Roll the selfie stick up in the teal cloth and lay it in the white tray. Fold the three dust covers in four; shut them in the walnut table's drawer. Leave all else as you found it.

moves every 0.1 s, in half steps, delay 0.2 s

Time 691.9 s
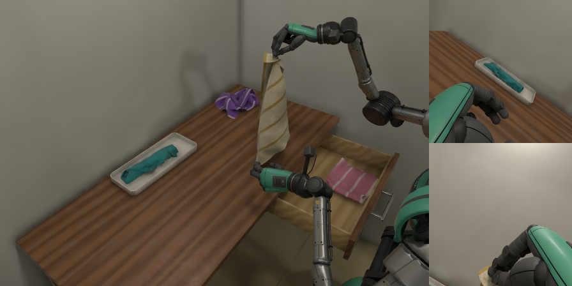C537 R547609513434575505433438542000t513543624i522545624m506551625r490543556l478542551e640660504 L536683457490542590599500511030t515476625i524431625m506431625r490460566l479461560e562689336

R507496492506474501500 L499500502503504499500
R507498492506474501500 L497500501502504501500
R507496492506474501500 L497500501502506501500e492488489
R508496493506472501500 L497502501503506499500
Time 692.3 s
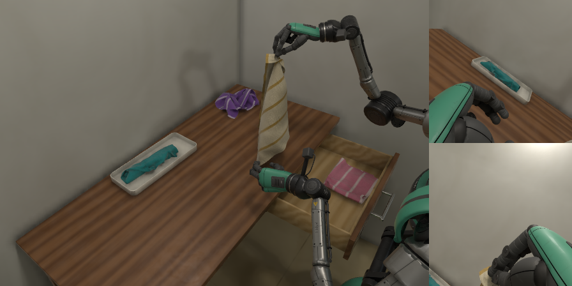C537 R548609512434575497428437527000t513543624i522545624m506552626r490543556l478542551e641660505 L536683457493540591600500508030t515476625i524431625m506431625r490460566l479461560e562688334

R508496493506472501500 L496502503503508499500
R508496493506474501500 L496502503503508499500
R508496491506474501500 L496500503504508500500
R508496491506472501500 L497500501504508500500
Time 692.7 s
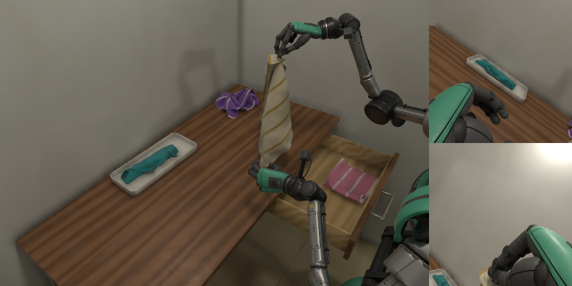C537 R550608510434575488425435509000t513543624i522545624m506552626r490543556l478542551e642660505 L535683458498539592600500502030t515476625i524431625m506431625r490460566l479461560e561686332

R507496492504472500500 L496500500504508500500
R507496492504474500500 L495500502504508500500
R507496492506474501500 L496502503503508499500
R507496492506472501500 L498502503503508499500
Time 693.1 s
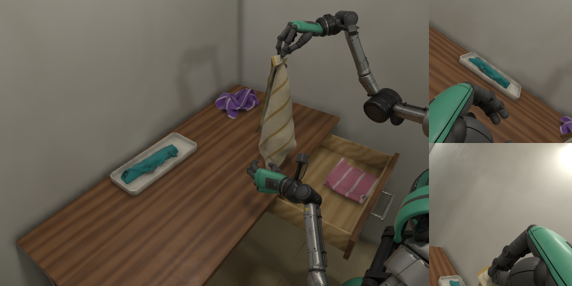C537 R551607508438575478425435490000t513543624i523545624m506552626r490543556l478542551e641658505 L535683458503536593600500496030t515476625i524431625m506431625r490460566l479461560e560685330

R507496492506472501500 L498500503504508500500
R507496492506474501500 L496500503504506500500
R507496492506474501500 L496502503503506499500
R508496491506472501500 L499502502502506501500
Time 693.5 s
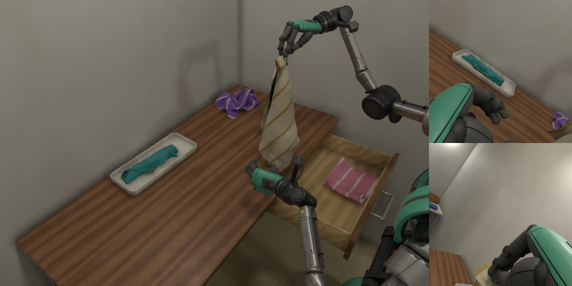C537 R553607506442576469430435472000t513543624i523545624m506552626r490543556l478542551e638654505 L534684459509533594600500490030t515476625i524431625m506431625r490460566l479461560e560684329

R508496491506472501500 L499500502502504501500
R507496492507474499500 L497500501503504499500
R507496492507474499500
R507496492506474501500 L500500500500502500500
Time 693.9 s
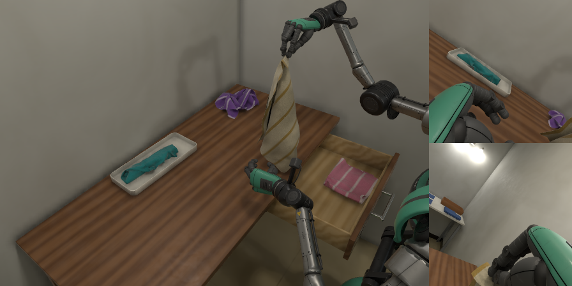C537 R555606504449577462438436455000t513544624i523545624m506553626r490543556l478542551e635649504 L534684460513532594599500487030t515476625i524431625m506431625r490460566l479461560e560683328

R505496491506478501500
R506496494504482500500
R504496497502488501500 L500498500
R501498498
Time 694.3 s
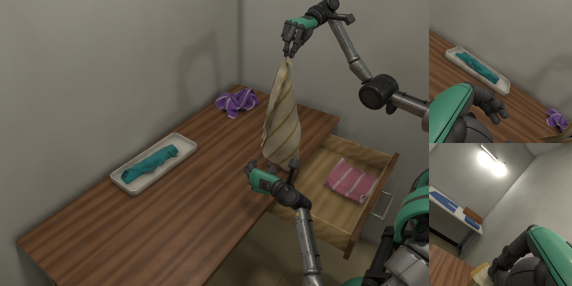C537 R556606502455579457447438442000t513544624i523545624m506553626r490543556l478542551e632642503 L534684460514531594599500485030t515476625i524431625m506431625r490460566l479461560e559683328

hold
R500500500501500498500
hold
hold
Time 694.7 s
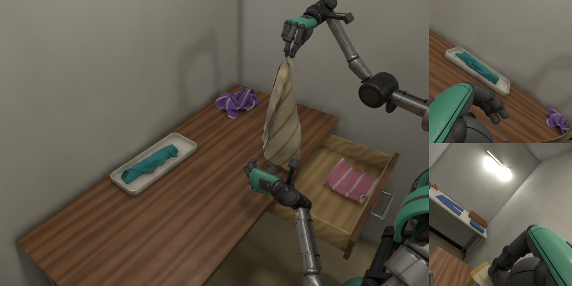C537 R556605502457579456449438440000t513544624i523545624m506553626r490543556l478542551e631640502 L534684460514531594599500485030t515476625i524431625m506431625r490460566l479461560e559683328

hold
hold
hold
hold
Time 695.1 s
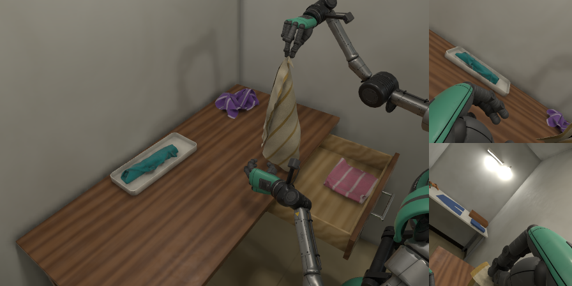C537 R556605502457579456449439439000t513544624i523545624m506553626r490543556l478542551e631640502 L534684460514531594599500485030t515476625i524431625m506431625r490460566l479461560e559683328

hold
hold
hold
hold
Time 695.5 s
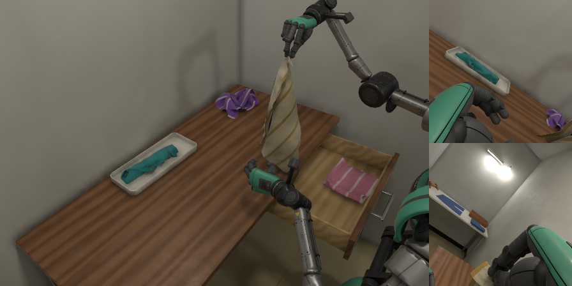C537 R556605502457579456449439439000t513544624i523545624m506553626r490543556l478542551e631640502 L534684460514531594599500485030t515476625i524431625m506431625r490460566l479461560e559683328

hold
hold
hold
L501500507501502503500
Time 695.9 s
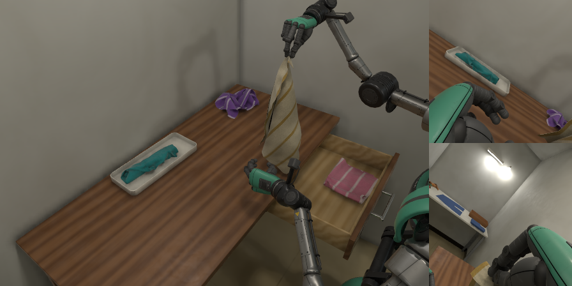C537 R556605502457579456449439439000t513544624i523545624m506553626r490543556l478542551e631640502 L534684460514531594599500485030t515476625i524431625m506431625r490460566l479461560e559683328

L499500518503506504500
L500502528504508505500
L499504534505508507500
L499502538504508509500
L500502541504508509500
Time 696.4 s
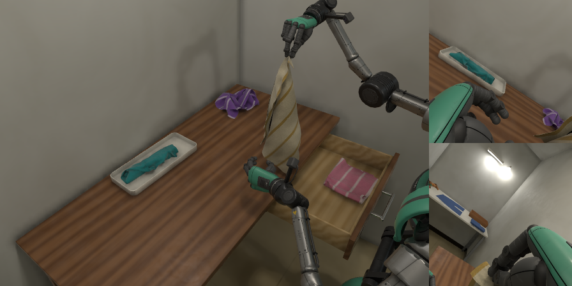C537 R556605502457579456449439439000t513544624i523545624m506553626r490543556l478542551e631640502 L534684463517530594598502482030t515476625i524431625m506431625r490460566l479461560e559684331

L500502541505508507500
L500502541505510507500
L500502541504510509500e489500535
L499502543504508509500e491498536
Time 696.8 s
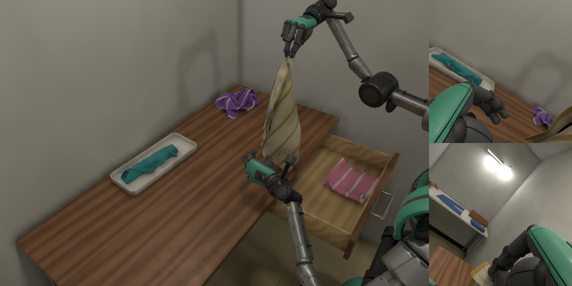C537 R556605502457579456449439439000t513544624i523545624m506553626r490543556l478542551e631640502 L534685472521528594597509476030t515476625i524431625m506431625r490460566l479461560e558686338

L500502541504508509500e495502538
L499502538504508509500
L499504534503508506500
L499500527503506504500
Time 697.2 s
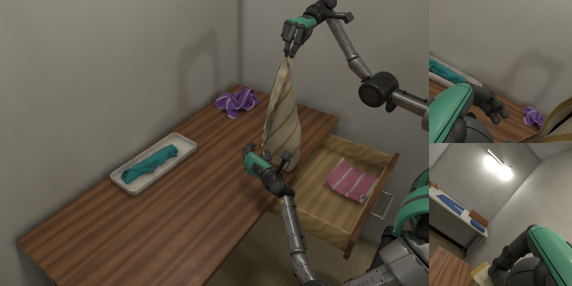C537 R556605502457579456449439439000t513544624i523545624m506553626r490543556l478542551e631640502 L534686482526526593594517469030t515476625i524431625m506431625r490460566l479461560e557686347

R501498498 L500500516501504503500
L499500506501502503500
L501500503
hold
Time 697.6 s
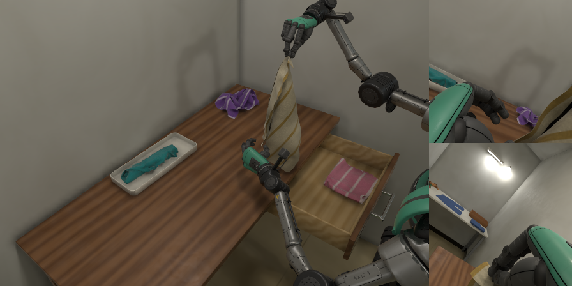C537 R556605502457579456449439439000t513544624i523545624m506553626r490543556l478542551e631640502 L534686488529526592591521465030t515476625i524431625m506431625r490460566l479461560e556686352

hold
hold
hold
hold
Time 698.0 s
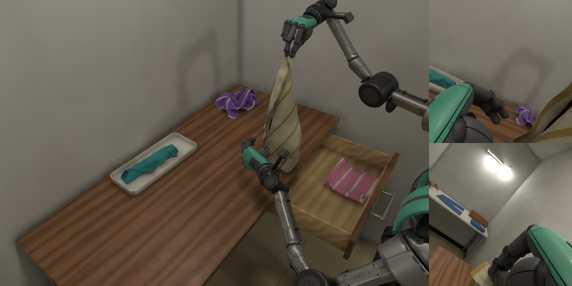C537 R556605502457579456449439439000t513544624i523545624m506553626r490543556l478542551e631640502 L534686488530526592591521465030t515476625i524431625m506431625r490460566l479461560e556686353

hold
hold
L503500504
L504502509
L505504516
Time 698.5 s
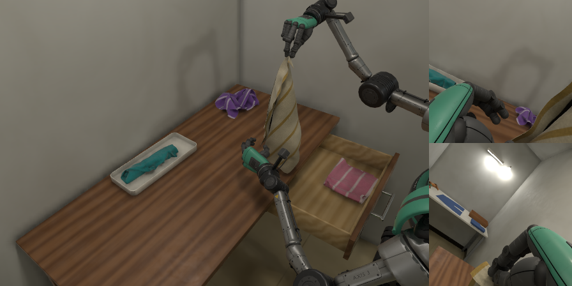C537 R556605501457579456449439439000t513544624i523545624m506553626r490543556l478542551e631640502 L534687488530526592591521465030t515476625i524431625m506431625r490460566l479461560e556687353

L506504522
L509504525
L507506525
L509506525
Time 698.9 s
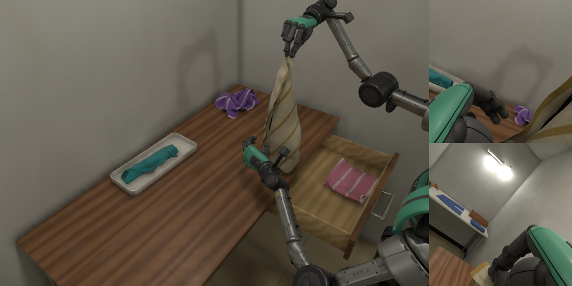C537 R556605502457579456449439439000t513544624i523545624m506553626r490543556l478542551e631640502 L535688493530526592591521465030t515476625i524431625m506431625r490460566l479461560e557688357

L508506523
L507504520
L506502517
L503502511
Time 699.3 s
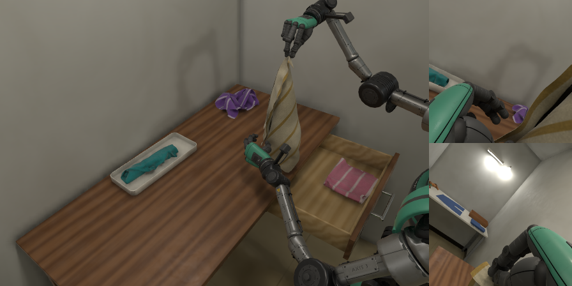C537 R556605502457579456449439439000t513544624i523545624m506553626r490543556l478542551e631640502 L537689497530526592591521465030t515476625i524431625m506431625r490460566l479461560e559689361

L502500505
hold
hold
hold
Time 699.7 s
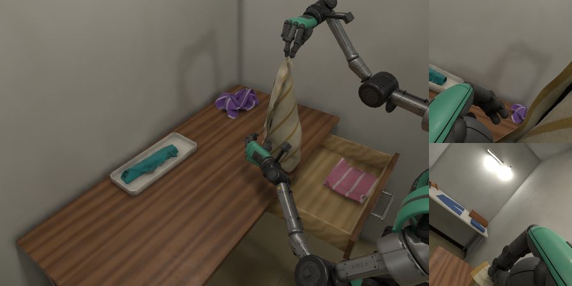C537 R556605502457579456449439439000t513544624i523545624m506553626r490543556l478542551e631640502 L538689500530526592591521465030t515476625i524431625m506431625r490460566l479461560e560690364

L500500500
hold
hold
hold
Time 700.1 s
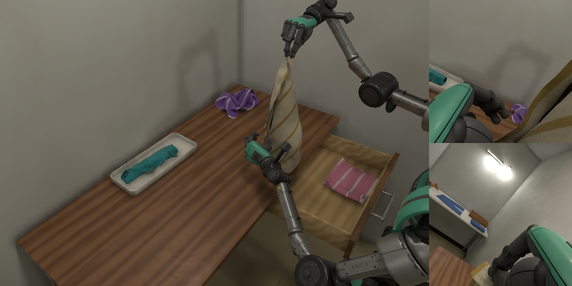C537 R556605502457579456449439439000t513544624i523545624m506553626r490543556l478542551e631640502 L538690500530526592591521465030t515476625i524431625m506431625r490460566l479461560e560690364

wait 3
Lt500496500i500503500m500503500
Lt500494500i500505500m500505500
Lt500494500m500505500
Lt500495500i500505500m500505500
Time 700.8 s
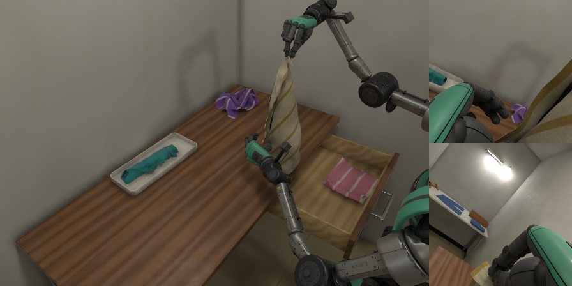C537 R556605502457579456449439439000t513544624i523545624m506553626r490543556l478542551e631640502 L538690500530526592591521465029t515475625i524431625m506431625r490460566l479461560e560690364

Lt500496500i500505500m500505500
Lt500495500i500505500m500505500
Lt500495500i500505500m500505500
Lt500495500i500505500m500505500
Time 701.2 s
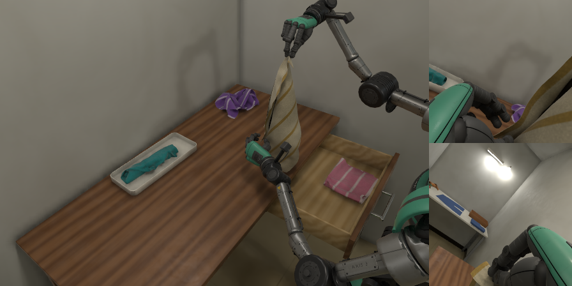C537 R556605502457579456449439439000t513544624i523545624m506553626r490543556l478542551e631640502 L538690500530526592591521465015t515468625i524438625m506438625r490460566l479461560e560690364

Lt500495500i500505500m500505500
Lt500495500i500505500m500505500
Lt500495500i500506500m500506500
Lt500494500i500506500m500506500
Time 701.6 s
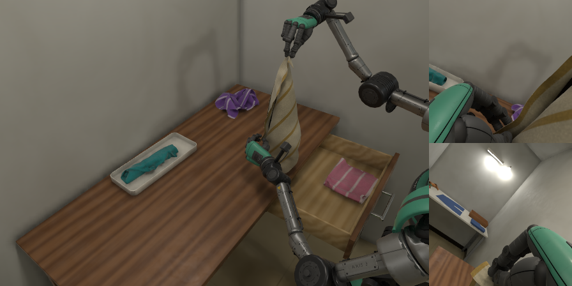C537 R556605502457579456449439439000t513544624i523545624m506553626r490543556l478542551e631640502 L538690500530526592591521465002t515461625i524445626m506445626r490460566l479461560e560690364

Lt500493499i499507498m500506499
Lt500494499i499504499m500503499
Lt502483494i497508497m499509495r500500498l500500499
Lt503472488i496512495m498514492r500500497l501500497
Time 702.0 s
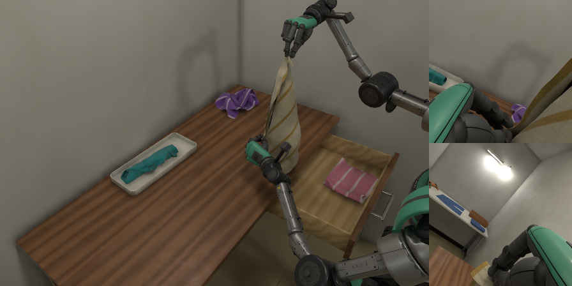C537 R556605502457579456449439439000t513544624i523545624m506553626r490543556l478542551e631640502 L538690500530526592591521465000t515461626i524449626m507448627r490460566l479461560e560690364

Lt504466484i495516493m498516490r500500497
Lr500500497l501500497
Lm499514492r500500497
Lr500500497l500500498
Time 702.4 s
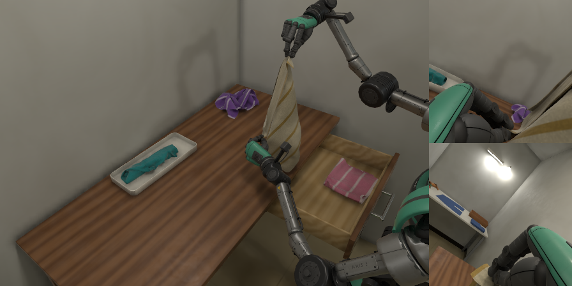C537 R556605502457579456449439439000t513544624i523545624m506553626r490543556l478542551e631640502 L538690500530526592591521465000t514458625i524450626m506451625r490460563l479461557e560690364

Lr500500497l500500498
Ll500499498
Lr500499497l500499498
Ll500499498
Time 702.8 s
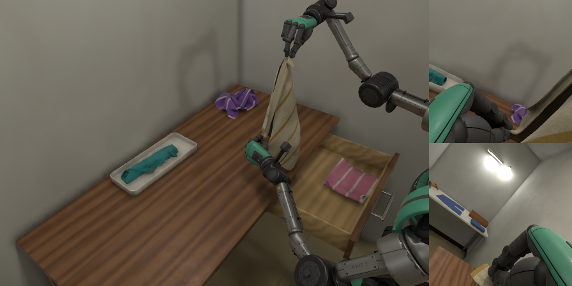C537 R556605502457579456449439439000t513544624i522545624m506553626r490543556l478542551e631640502 L538689500530526592591521465000t514458625i523450626m506452625r490460560l479460555e560690364

Ll500499498
Lr499499499
Ll500499499
Lr500499499
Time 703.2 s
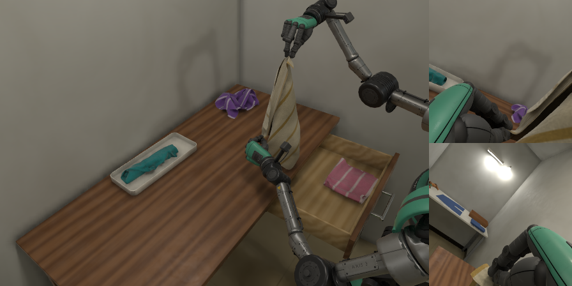C537 R556605502457579456449439439000t513544624i522545624m506553626r490543556l478542551e631640502 L538690500530526592591521465000t514458625i523450626m506452625r490459557l478459552e560690364

Lr500498499
hold
hold
hold
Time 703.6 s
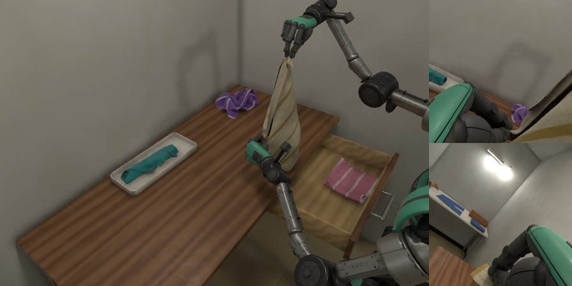C537 R556605502457579456449439439000t513544624i522545624m506553626r490543556l478542551e631640502 L538690500530526592591521465000t514458625i523450626m506452625r490458556l478458551e560690364

hold
hold
hold
hold
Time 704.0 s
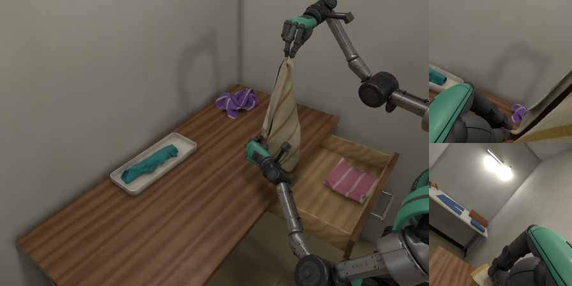C537 R556605502457579456449439439000t513544624i522545624m506553626r490543556l478542551e631640502 L538690500530526592591521465000t514458625i523450626m506452625r490457556l478458551e560690364

hold
hold
hold
hold
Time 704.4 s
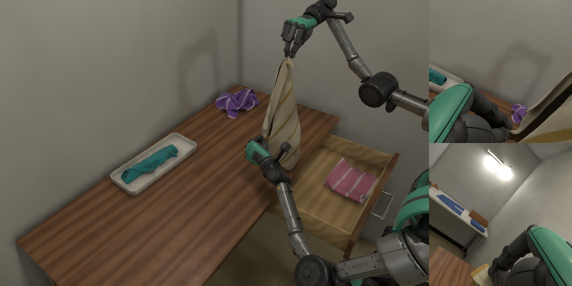C537 R556605502457579456449439439000t513544624i522545624m506553626r490543556l478542551e631640502 L538690500530526592591521465000t514458625i523450626m506452625r490457556l478458551e560690364

hold
R505498503502502501500 L494494490498498503500
R508500507 L488488477493498508500
R510500510504504500500 L482482467490498513500
R509500512507506499500 L477478459488496516500e464460459
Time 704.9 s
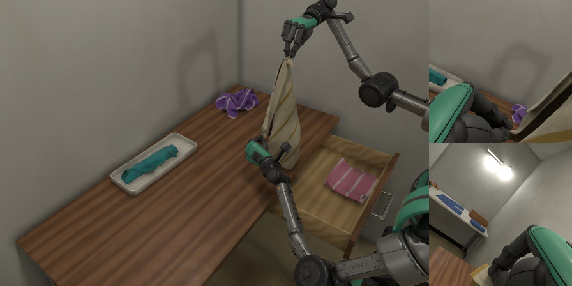C537 R556605502457579457449439439000t513544624i523545624m506553626r490543556l478542551e632640502 L537689499529526592591522465000t514458625i523450626m506452625r490457556l478458551e560689363

R513502514509506500500 L475474454486496517500e461454455
R516504516509506500500 L475472451485496519500e465452455
R517506519510508499500 L475472454485496519500
R514508520510510499500 L475468454485496519500
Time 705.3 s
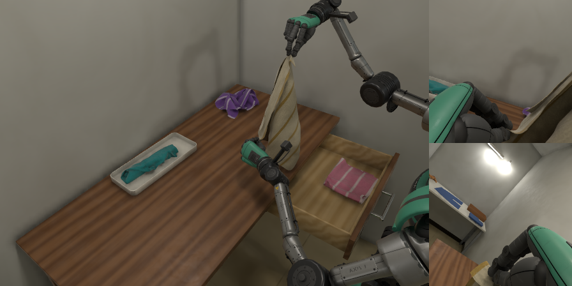C537 R559606505455581462447442439000t513544624i523545624m506553626r490543556l478542551e634641504 L532685490523537590589529465000t514457625i523450626m506452625r490457556l478458551e552682355

R513512519510510499500 L477466455485498519500
R512516516510508499500 L479464456485498519500
R512518516512508500500 L479462456485496519500
R510520515512510500500 L481462457485496519500
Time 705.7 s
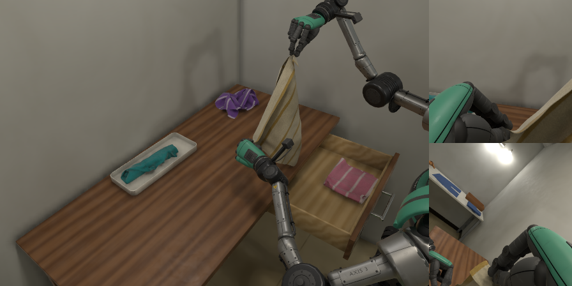C537 R562608509454584471442447438000t513544624i523545624m506553626r490543556l478542551e637643506 L526679480514550586585538464000t514457625i523450626m506452625r490457556l478458551e547672346

R508522511510510499500 L481460460485496519500
R506524510510510499500 L481458460485496519500
R502526508509508500500 L483456461485496519500e493450471
R502528505509508500500 L485456462485496519500
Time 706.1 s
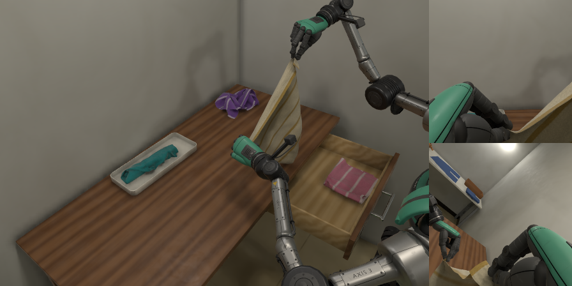C537 R564613513453586481437452439000t513544624i523545624m506553626r490543556l478542551e640646507 L521671471503560580580546462000t514457625i523450626m506452625r490457556l478458551e544662338

R501528503510508499500 L486454464485496519500
R499528502510508499500 L487454465485496519500
R496528500509508500500 L489452466485496519500
R495528497509508500500 L491450467485496519500
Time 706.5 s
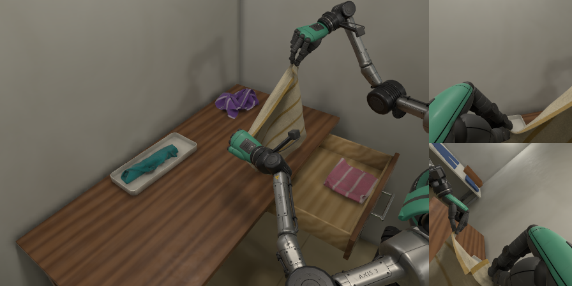C537 R564619514452587491433457440000t513544624i523545624m506553626r490543556l478542551e644652508 L517662462491569572575553459000t514457625i523450626m506452625r490457556l478458551e543652332

R494528494509508500500 L493448468484496521500
R494528494507506499500 L492448470484496521500
R492526493507506499500 L494448474485496519500
R492524493507506499500 L494446474485496519500
